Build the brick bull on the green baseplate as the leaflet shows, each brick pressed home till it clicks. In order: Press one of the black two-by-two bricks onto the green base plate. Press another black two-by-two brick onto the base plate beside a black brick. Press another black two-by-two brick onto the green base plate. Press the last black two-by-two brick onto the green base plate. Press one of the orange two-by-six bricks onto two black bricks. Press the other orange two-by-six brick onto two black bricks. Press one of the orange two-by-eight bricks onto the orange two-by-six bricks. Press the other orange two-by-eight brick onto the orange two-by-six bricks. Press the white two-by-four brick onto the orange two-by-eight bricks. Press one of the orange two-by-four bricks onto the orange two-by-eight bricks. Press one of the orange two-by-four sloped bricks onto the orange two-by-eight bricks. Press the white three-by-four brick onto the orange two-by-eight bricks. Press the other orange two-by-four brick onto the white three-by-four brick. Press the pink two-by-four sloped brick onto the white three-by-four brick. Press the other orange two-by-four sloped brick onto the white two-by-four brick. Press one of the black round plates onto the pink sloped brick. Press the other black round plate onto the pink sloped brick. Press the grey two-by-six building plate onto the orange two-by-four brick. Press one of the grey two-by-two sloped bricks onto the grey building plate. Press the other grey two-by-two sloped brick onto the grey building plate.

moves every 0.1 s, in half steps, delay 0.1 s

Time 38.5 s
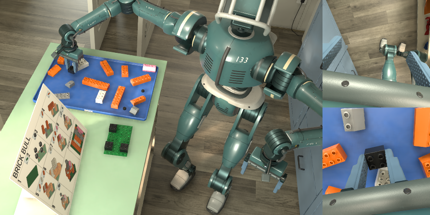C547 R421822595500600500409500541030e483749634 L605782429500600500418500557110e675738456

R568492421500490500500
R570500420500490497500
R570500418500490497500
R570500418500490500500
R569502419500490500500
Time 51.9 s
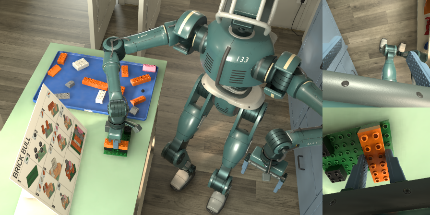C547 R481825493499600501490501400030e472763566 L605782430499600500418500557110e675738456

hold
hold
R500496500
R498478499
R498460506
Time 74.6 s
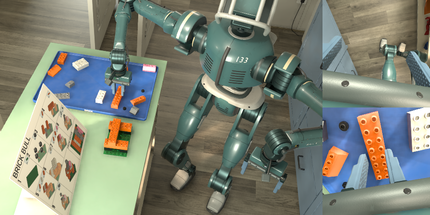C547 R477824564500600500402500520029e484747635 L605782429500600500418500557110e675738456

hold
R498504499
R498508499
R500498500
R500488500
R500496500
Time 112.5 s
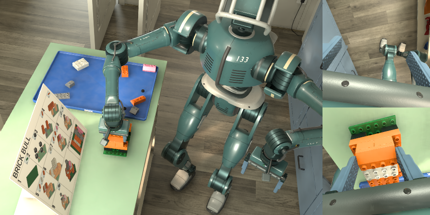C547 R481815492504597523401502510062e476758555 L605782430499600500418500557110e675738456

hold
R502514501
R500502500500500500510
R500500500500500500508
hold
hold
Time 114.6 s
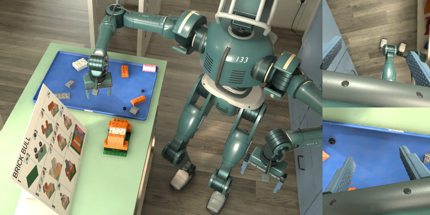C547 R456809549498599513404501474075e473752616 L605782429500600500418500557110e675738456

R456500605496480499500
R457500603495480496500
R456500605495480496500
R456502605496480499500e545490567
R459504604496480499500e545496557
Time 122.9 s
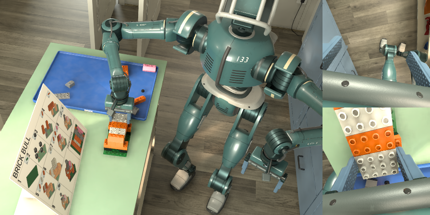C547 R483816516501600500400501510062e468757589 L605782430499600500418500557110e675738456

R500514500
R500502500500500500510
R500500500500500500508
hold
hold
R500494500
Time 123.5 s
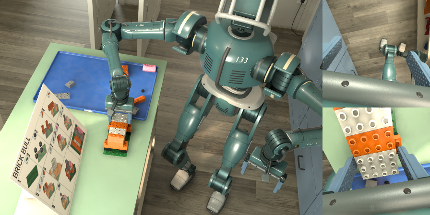C547 R483816516501600500400501510070e468757589 L605782429500600500418500557110e675738456

R500476500
R497458500500502500500
R472454507500510500500
R446464515500520500500
R429478521500530500500
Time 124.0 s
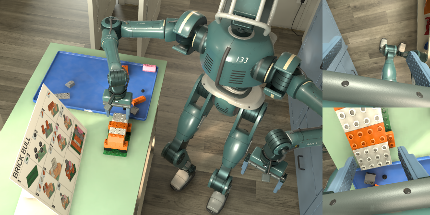C547 R477807517502600500401501517070e468754592 L605782429500600500418500557110e675738456

R423492522500536503500
R426498519500534503500
R437500517500528503500
R456500512
R475500506500506500500
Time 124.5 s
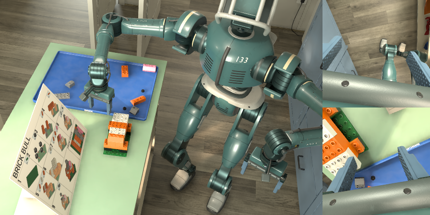C547 R461806522500600500409500541070e468754596 L605782429500600500418500557110e675738456

hold
hold
hold
B500501497
B499505490
B499511479
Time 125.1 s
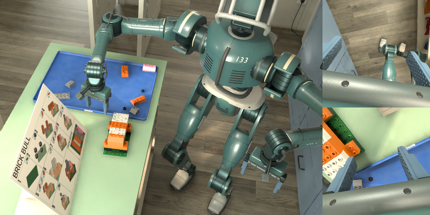C547 R459806523501600500409500542070e469754598 L604782429500600500418500557110e675738454

B499517467
R500500500 B498522456
B498527447
B498531439
B498533434
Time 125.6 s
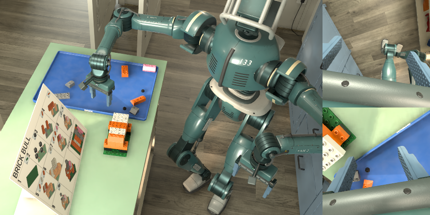C547 R462806536501600500415500553070e482754609 L595782425500600500426500567110e668738442

B498535430
B499537427
B499538426
B499537427
B498534431
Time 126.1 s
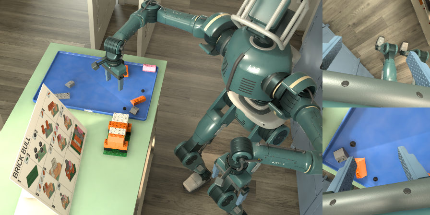C547 R476806564501600500434500575070e519754630 L572782420500600500448500585110e644738413

B498532436
B498529443
B499525450
B499520460
B499514471
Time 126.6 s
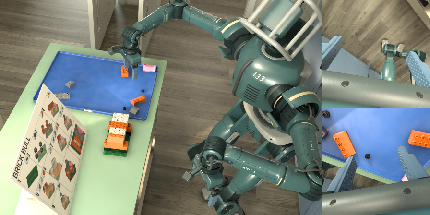C547 R492806582500600500452500588070e545754637 L554782420500600500467500594110e625738399

B499509482
hold
hold
hold
hold
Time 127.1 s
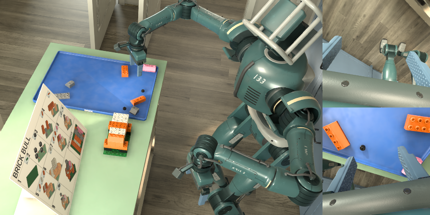C547 R495806585501600500456500590070e549754637 L550782421500600500471500596110e622738397

hold
R492500517500500500505
R482502537
R475506553500508500500
R470510560500516500500
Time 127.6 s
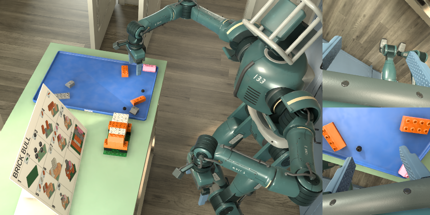C547 R493806589501600500456500590075e550754638 L550782421500600500471500596110e622738397

R467516563500522500500
R470522563502528501500
R474534558502530501500
R477544550502530501500
R483558535502526501500
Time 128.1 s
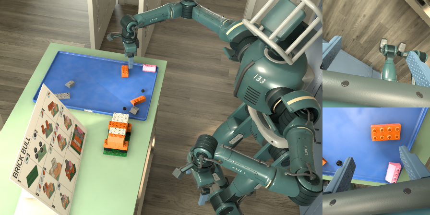C547 R485813606500600500478500598075e552756639 L550782421500600500471500596110e622738397

R489562522502520501500
R496550509
R499532502
R498514499
hold
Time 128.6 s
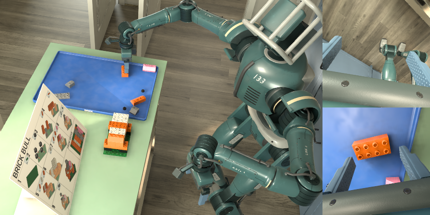C547 R482825610500600500490500599075e551759638 L550782421500600500471500596110e622738397

R500500500
hold
R498500499
R493504492
R487510488
R489510492
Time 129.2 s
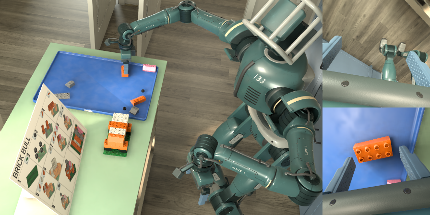C547 R481825609500600500490500599075e550759638 L550782421500600500471500596110e622738397

R495508496
R500514500
R500520500
R500518500
R500512500
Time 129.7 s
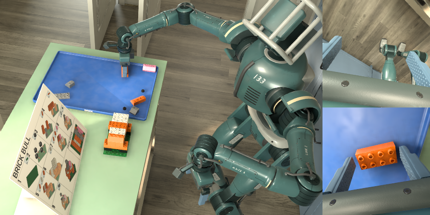C547 R480830608500600500490500599075e549761636 L550782421500600500471500596110e622738397

hold
hold
R500500500499500502460
R500500500499500502460
R502500501500500500460
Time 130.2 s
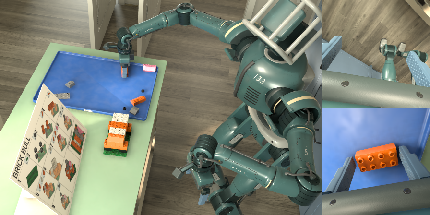C547 R480831608499600500490500599065e549761636 L550782421500600500471500596110e622738397

R500500500500500500460
R500500500500500500490
R500500500500500500490
R500500500500500500490
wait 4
R500472500
R500440497
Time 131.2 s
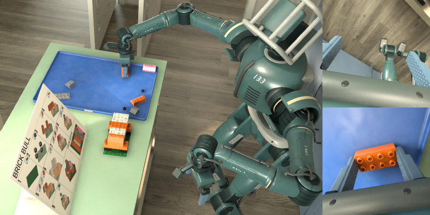C547 R480829608499600500490500599062e549760636 L550782421500600500471500596110e622738397

R500418477500490500500
R499416452500478497500
R500430424500466497500e475478476
R500448404500458500500e465480466
R500466394500454500500
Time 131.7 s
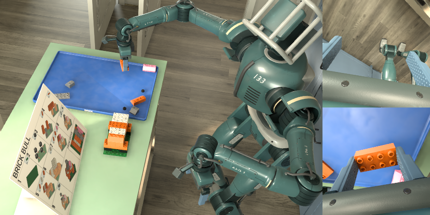C547 R481810593500600500468500595062e545755633 L550782421500600500471500596110e622738397

R499476392501456498500
R499480389500456500500
R499486389500456500500
R499490389500454500500
R499494389500454500500
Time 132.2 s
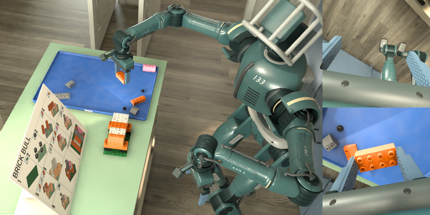C547 R481805564500600501432499573062e534754617 L550782421500600500471500596110e621739397

R499496389500456500500
R499498389500456500500
R500500387500456500500
R499500389500456500500
R499500389500454500500
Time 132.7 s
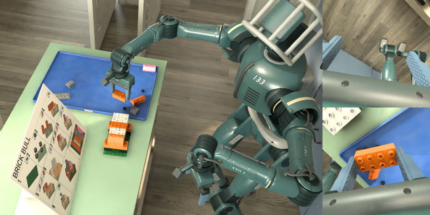C547 R481804538500600501410499544062e528754599 L550782421500600500471500596110e621739397

R499498392499456502500
R501498403499462502500
R501502423500472500500
R500510457500484500500
R499516484
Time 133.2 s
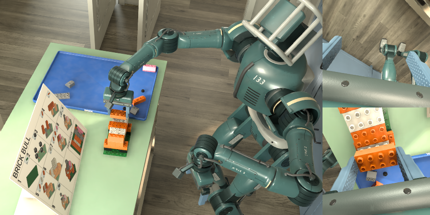C547 R481805512499600501401499511062e527753572 L550782421500600500471500596110e621739397

R499514502
hold
hold
hold
R505504496
R508510493500498500500
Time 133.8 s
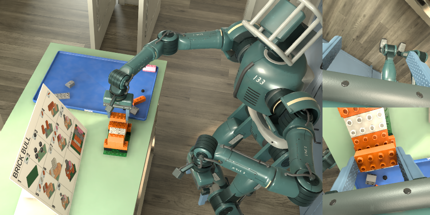C547 R481807512499600501401499511062e527754572 L550782421500600500471500596110e621739397

R506512495
R501512498
R500510500
R500508500
R500508500
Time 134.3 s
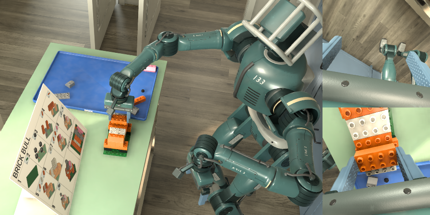C547 R482810512499600501400499510062e527756572 L550782421500600500471500596110e621739397

R500508500
R500514500
R500520500
R500528500
R500532500
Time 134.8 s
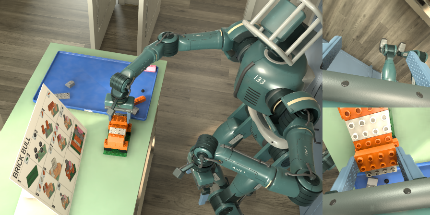C547 R482810512499600501400499510062e527756572 L551782421500600500471500596110e621739397

R500532500
hold
hold
R500532500
R500536500500500497500
R500538500
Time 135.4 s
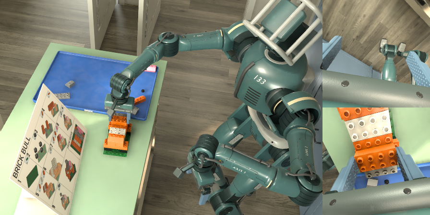C547 R482811512499600500400499510062e527756572 L551782421499600500471500596110e621739397

R500542500
hold
hold
hold
R500520500500500500500
R500504500500500500510
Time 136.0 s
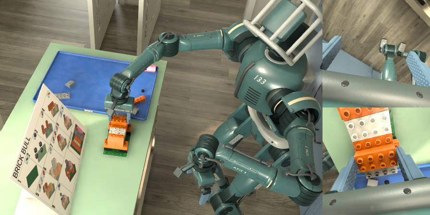C547 R482811512499600500400499510062e527756572 L551782421500600500471500596110e621739397

R500500500500500500508
R500498500
hold
R500494500
R500476500
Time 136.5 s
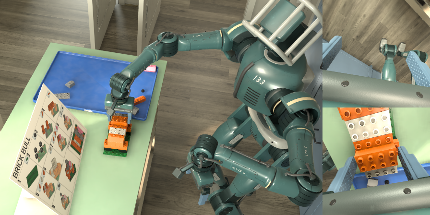C547 R482811512499600500400499510070e527756573 L550782421500600500471500596110e621739397

R501458506
R510466540
R522484580500500500505
R529496605
R531500611
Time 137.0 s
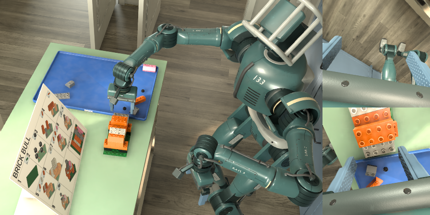C547 R485804523499600499400499510075e526753583 L550782421500600500471500596110e621739397

R532502610
R531502611
R531502611
R533502613501500496500
R532502610
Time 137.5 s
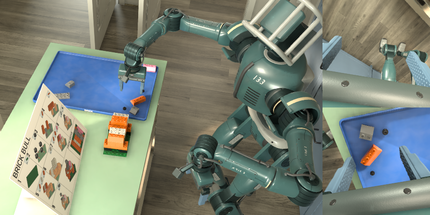C547 R494804555499600499400499510075e535754618 L550782421500600500471500596110e621739397

R532502610
R531504611
R531506611
R531510611
R531514609
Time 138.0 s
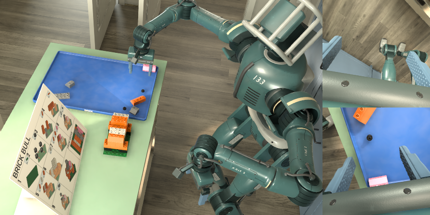C547 R502806584499600499400499510075e553754641 L550782421500600500471500596110e621739397

R531520609
R530526606
R530538603501498498500
R527550593
R520560570
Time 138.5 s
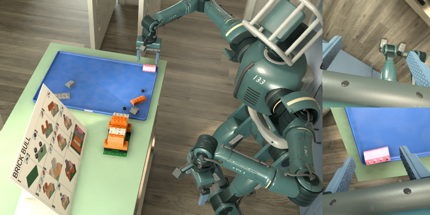C547 R509813609500600500400500509075e569753651 L550782421500600500471500596110e621739397

R511562541
R504548518
R501532506
R500514500
hold
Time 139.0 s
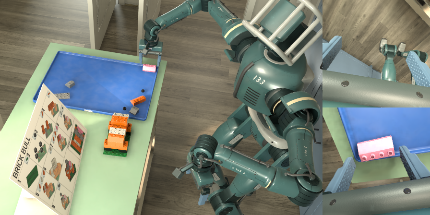C547 R511825617500600500400500509075e574753654 L550782421500600500471500596110e621739397

hold
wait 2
R500504497
R500508497
R501516498
R500522500
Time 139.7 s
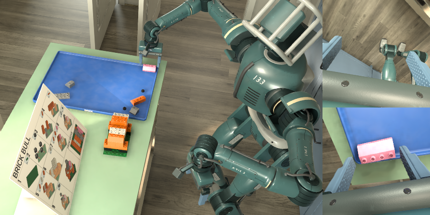C547 R511827617500600500400500509075e574753654 L550782421500600500471500596110e621739397

R500520500
R500512500
R500506500
hold
hold
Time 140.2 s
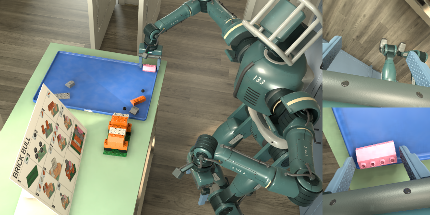C547 R511830617500600500400500509075e573754653 L550782421500600500471500596110e621739397

R500500500500500500460
R500500500500500500460
R500500500500500500460
R500500500500500500460
R500500500500500500490
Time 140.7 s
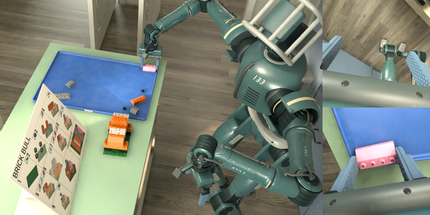C547 R511830617500600500400500509062e573754653 L550782421500600500471500596110e621739397

R500500500500500500490
R500500500500500500490
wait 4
R500472500
R498442499500504500500
R496428489500518500500
R494428475500534500500
R489438459500552500500
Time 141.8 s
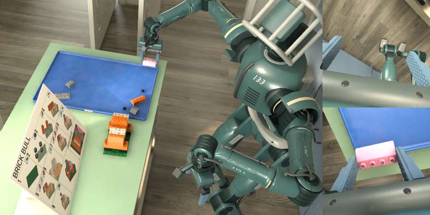C547 R510816614500600500402500522062e574752654 L550782421500600500471500596110e621739397

R482448444500564500500
R480460434500570500500e451502478
R479468429500570500500e445498473
R478474426502570501500
R478480426502570501500
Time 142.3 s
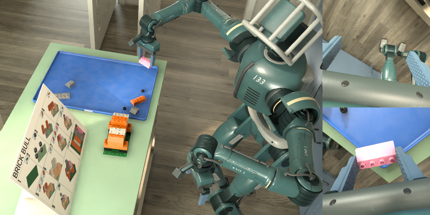C547 R505806597500600500432500574062e562752647 L550782421500600500471500596110e621739397

R477484425499572502500
R477486425499572502500
R478488423499572502500
R478490423499570502500
R478492423500570500500
